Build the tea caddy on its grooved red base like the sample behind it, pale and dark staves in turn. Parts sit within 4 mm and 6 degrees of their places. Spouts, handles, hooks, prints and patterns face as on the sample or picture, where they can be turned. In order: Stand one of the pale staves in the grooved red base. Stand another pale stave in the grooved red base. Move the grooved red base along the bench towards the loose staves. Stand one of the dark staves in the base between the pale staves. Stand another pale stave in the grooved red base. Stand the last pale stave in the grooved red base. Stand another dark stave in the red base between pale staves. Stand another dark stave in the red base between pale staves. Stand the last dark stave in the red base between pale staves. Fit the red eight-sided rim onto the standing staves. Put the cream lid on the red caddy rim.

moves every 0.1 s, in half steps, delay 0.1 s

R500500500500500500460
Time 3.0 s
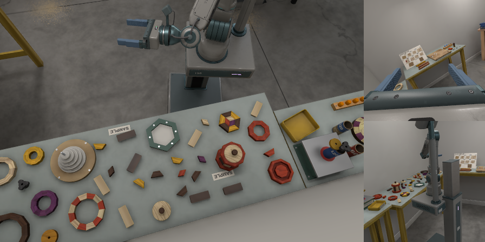C569 R459674398401507513514527595110e554624456

R505504495500500500460
R513510485500500500460
R529524466501498498469
R545542448503494495500
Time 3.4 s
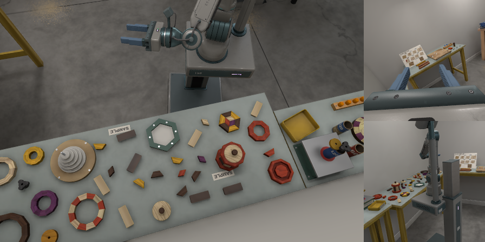C569 R461676396401507512514527595053e553623455

R560562430511484485500
R569578420518472473500
R575590417524458463500
R579598416527448457500
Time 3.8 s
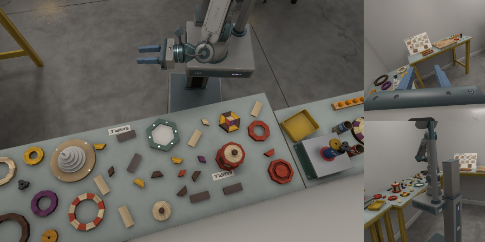C569 R474690381402520499503517599045e552623448

R579602418529442456500
R580604420527440459500
R581606425526438461500
R584606429524434463500
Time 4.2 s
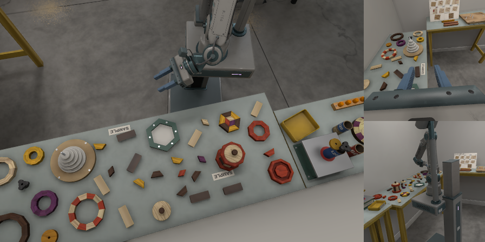C569 R490711365419550469465502594045e553623448

R585606433523432468500
R586606437523432474500
R586608445522438478500
R586608453521448483500
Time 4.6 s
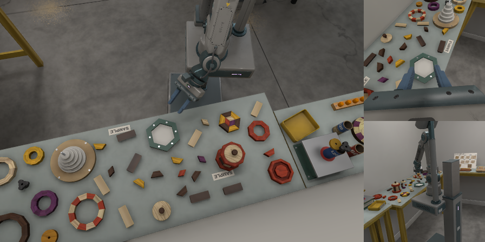C569 R508733351452571449427499568045e552624438

R583606462514464489500
R581602469506482492500
R575590476
R560576484500498498500
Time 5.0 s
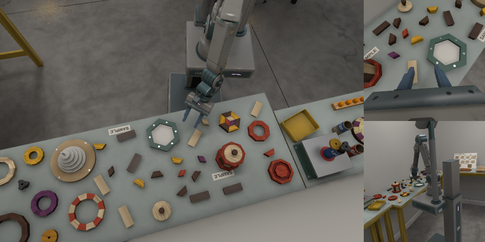C569 R525755343469579447414500551045e550629416

R541556490
R521540495
R508522498
hold
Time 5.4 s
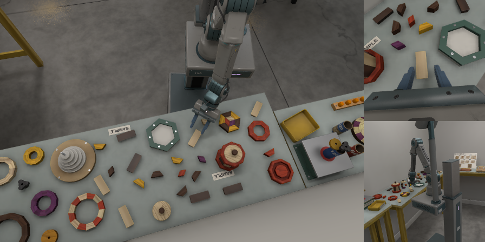C569 R533766342469579447414500550045e550635401

R500500500
hold
hold
R500502498
R501506496
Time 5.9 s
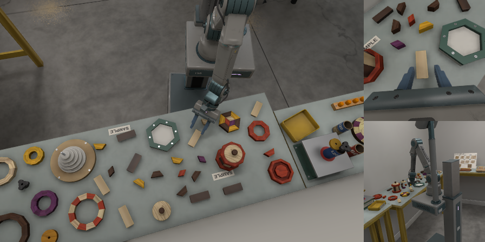C569 R533766341469579447414500550045e550636400

R504516493500498500500
R506524492
R506530492
R505532495
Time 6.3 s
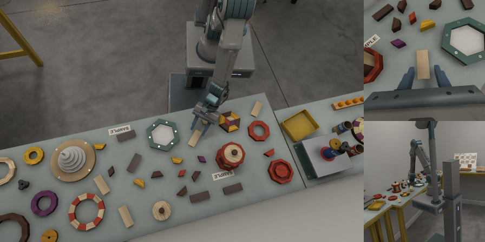C569 R534769340470579446413500549045e549638397

R501528498
R500520500
R500510500500498500500
hold
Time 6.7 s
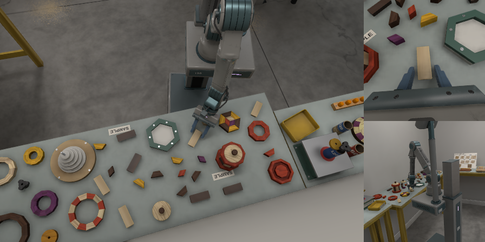C569 R534775339470579446413500550045e548643391

hold
R500500500500500500472
hold
hold
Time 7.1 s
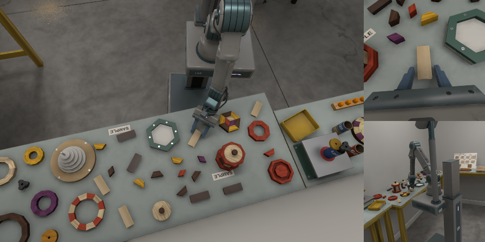C569 R534775339470579446413500549043e548643390

hold
hold
R500490502
R502478501
R517456504501504496500
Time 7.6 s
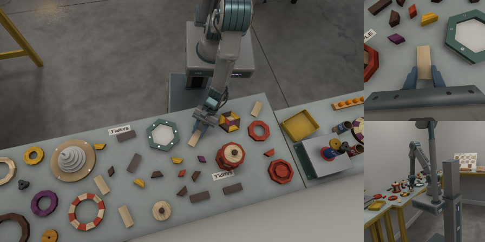C569 R534774340470579446413500549030e548643391

R536436506500510492500
R557428507500522482500
R574438507499534469500
R582450501499542459500
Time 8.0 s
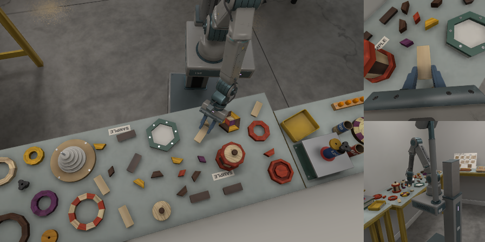C569 R543762341472581449419508558030e554634404

R582460497499546453500
R581468495498548449500
R580472491500550447500
R582476489501552444500
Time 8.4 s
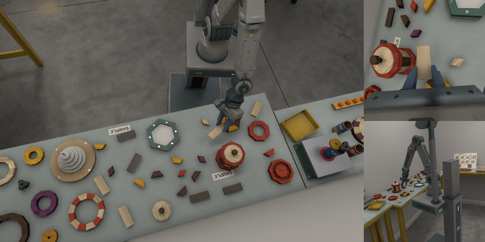C569 R560754340485588455449532580030e559629415

R583478487501554442500
R587482484500556440500
R588484479500558440500
R585486476501558442500
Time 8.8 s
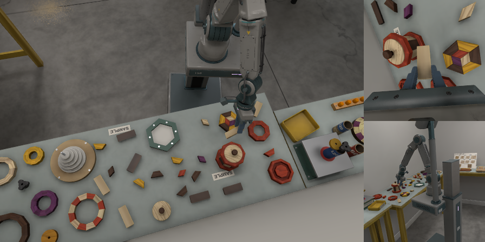C569 R578749337505590457500543590030e557629416

R584490474499558445500
R584492472497560445500
R583496468496560448500
R580498465492558448500
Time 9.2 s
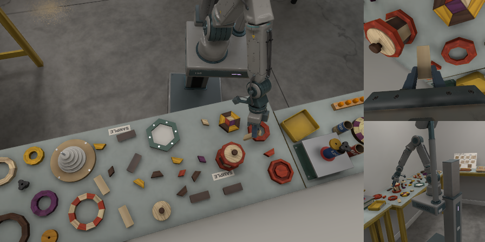C569 R598747330522583449559530575030e563631412

R579500459490560451500e584518489
R577504453487560452500
R580512440484556457500
R580518432483548463500
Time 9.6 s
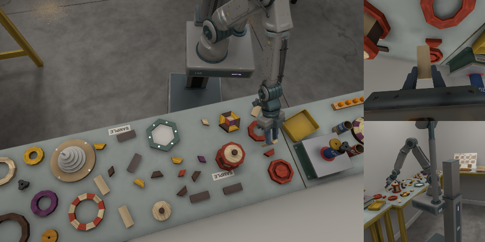C569 R612747322524572435588512545030e576634410

R566524431488532476500
R545526440493516487500
R525524457
R512518474
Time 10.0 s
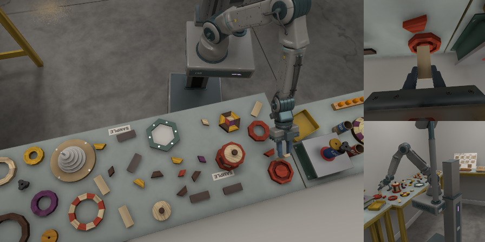C569 R624752308520563425597500526030e593644403

hold
R500502498
hold
hold
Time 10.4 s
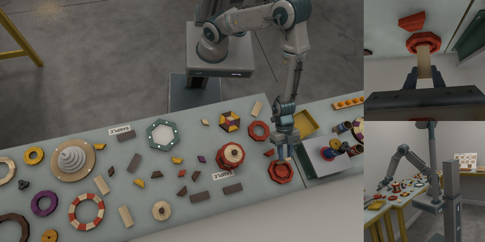C569 R625754306520563425597500526030e595647400

R500506500
R501510498502498501500
R503516497
R501520498502498501500
R500524500
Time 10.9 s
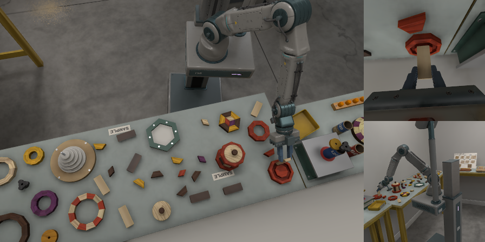C569 R626756305520564426596501527030e595648399

R500526500
R500526500
R500524500
R500526500
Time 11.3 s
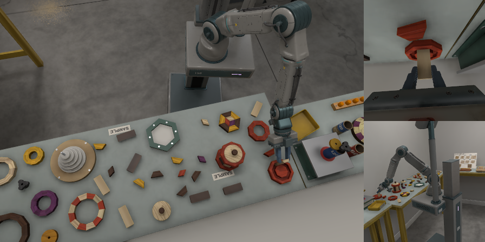C569 R626760305520564426596501527030e596650396

R500530498
hold
hold
hold
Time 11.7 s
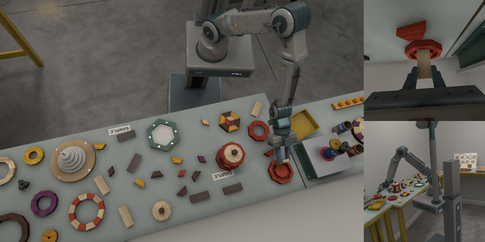C569 R626760305521562424596501527030e596651395

R500526498
R500518498
R500508500
hold
hold
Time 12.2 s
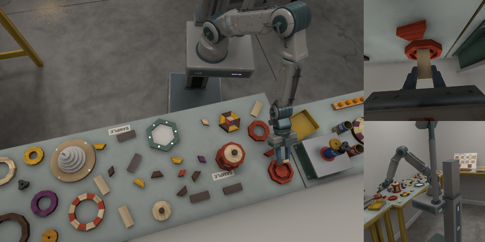C569 R626760305521563425596501527030e596651396

R498506500
hold
R500500500500500500500
hold
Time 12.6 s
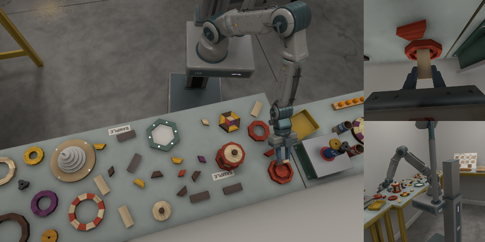C569 R626760305521564426596501527030e596650396

hold
hold
R500500500500500500515
hold
hold
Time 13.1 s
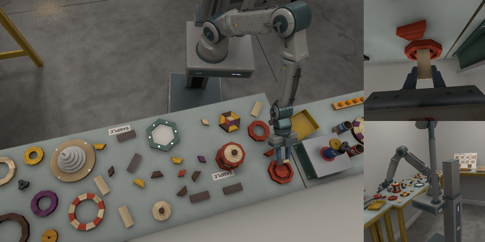C569 R626760305520564426596501527030e596650396

hold
hold
R496494509502500501500
R491484521
R481470543507492511500
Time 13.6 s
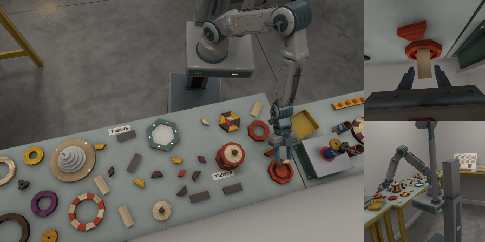C569 R625760306520565426596501527045e596650397

R470462563511480522500
R463464568519466539500
R462474564526454551500
R467484559528446557500
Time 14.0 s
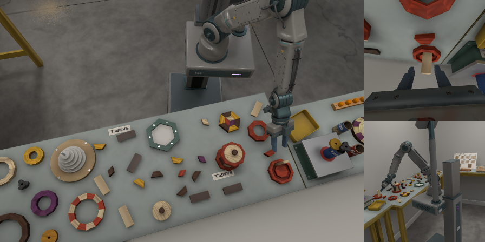C569 R618752320517578440585519549045e590639410

R466490557528442559500
R466494557528440557500
R469498559528440557500
R473500562525438556500
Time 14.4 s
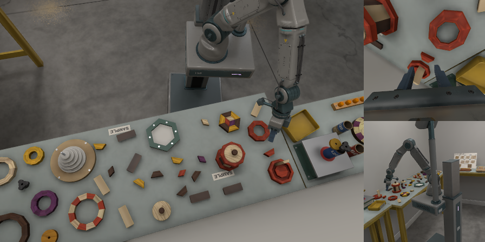C569 R612751333503592462545533583045e588635415

R476502565523436554500
R477504569520434551500
R480506572518434549500
R485510577511432549500
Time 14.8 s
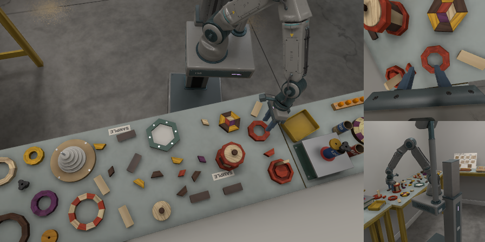C569 R607751345486595472496528596045e588634418

R491514582506430550500
R498516587499430549500
R505516589493432547500
R518522592484436547500e553512576
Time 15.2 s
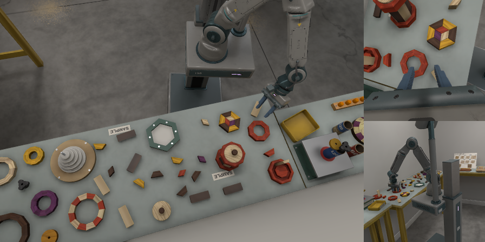C569 R606754362469587463442514581045e592633427

R527526590478440544500e574526585
R536536576478454536500e583540575
R536544557483472525500
R523544529491486512500
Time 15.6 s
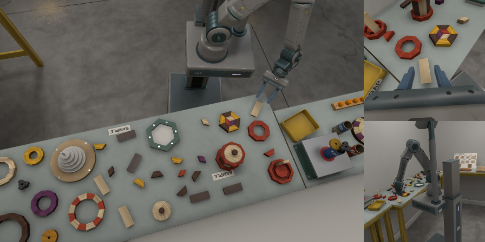C569 R612760379465570438414502552045e605638443

R510534508
R500520498
R500508498500500500500
hold
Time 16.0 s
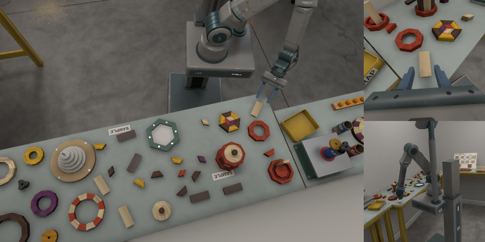C569 R614766381465567435412500548045e615645447

hold
R497504497
R496508493
R493518489502500500500
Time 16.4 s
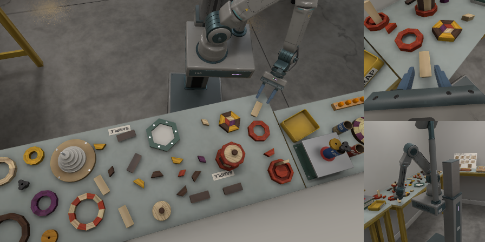C569 R614767381465567435412500548045e615645447

R491524488
R491530490502500500500
R497530495502500500500
R500524498
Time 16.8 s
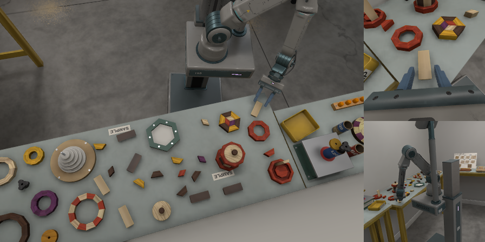C569 R612772379465568436412500548045e619649446

R500516500
hold
R500502500
hold
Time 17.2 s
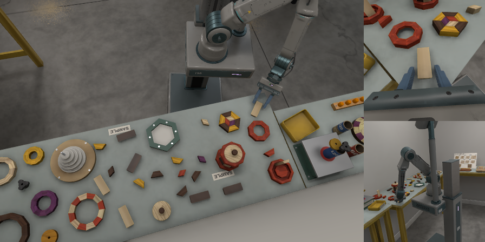C569 R612775379465568436412500548045e623652446

hold
R498500500500500500472
hold
hold
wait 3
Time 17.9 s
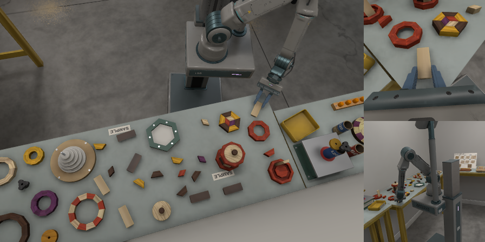C569 R612775379465568436412500548030e623652446

R500494500
R501480498
R501462485503502497500
R502442465506504492500
R502436438516510482500
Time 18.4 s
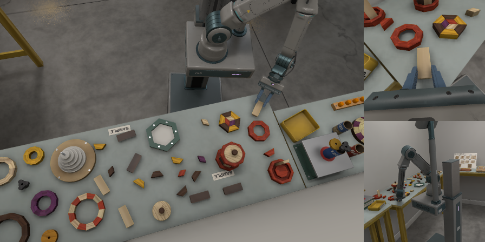C569 R612771378465569437412500548030e619648444

R501442416530518468500e398438423
R500452403537524458500e403454420
R502464405537524456500e417474419
R503472409535522457500e429490416
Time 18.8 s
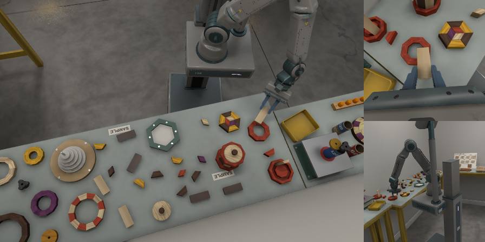C569 R613759362474585455420507559030e599636430

R501480407537522456500e440504411
R498482404538524454500e449516405
R499486402538524452500e449526397
R501488401536524452500
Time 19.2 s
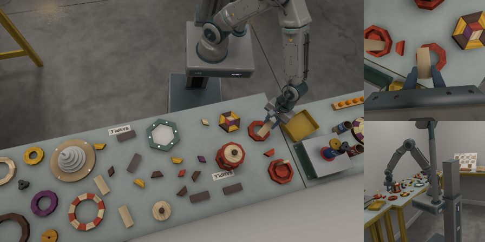C569 R613754343498598482435512575030e587637412

R500492397538526450500
R499494391539528448500
R502498385541528445500
R504500384539526446500
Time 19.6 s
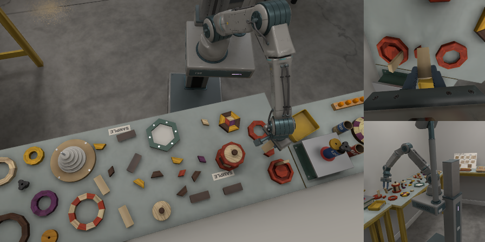C569 R613752321531595505455510589030e575647388

R510502395532522453500
R516504412521516468500
R521510442512508483500
R522516470
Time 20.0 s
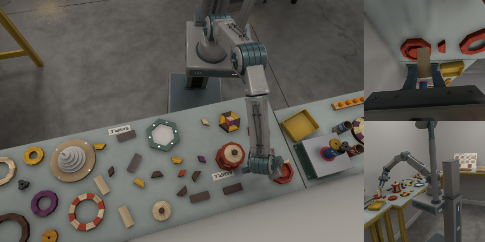C569 R614751298561577517472502596030e564669367

R514516489501502498500e514524489
R508508498
hold
hold
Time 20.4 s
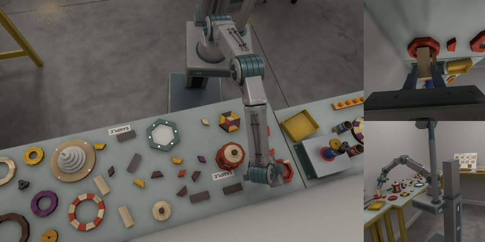C569 R618754294564575518473501596030e566676364

hold
R502504501502500501500
R507508503
R509516502
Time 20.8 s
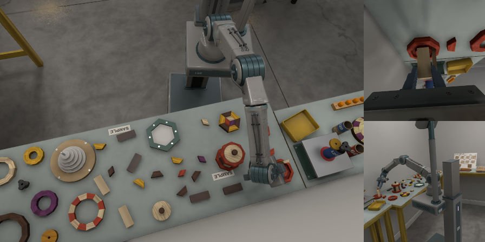C569 R618754294564575518473499596030e566676364

R507522503502500500500
R502526501
R500526500
R500526500
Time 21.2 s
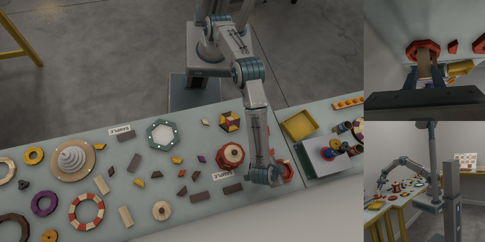C569 R619759294564575519473498596030e567678362

R500524500
R502526500
R502532500
hold
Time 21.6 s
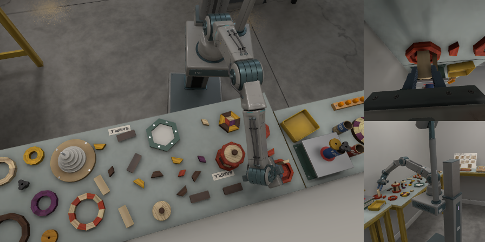C569 R619760294565573519473499596030e566680361

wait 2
R502526500
R502518500
R502508501
R502506501
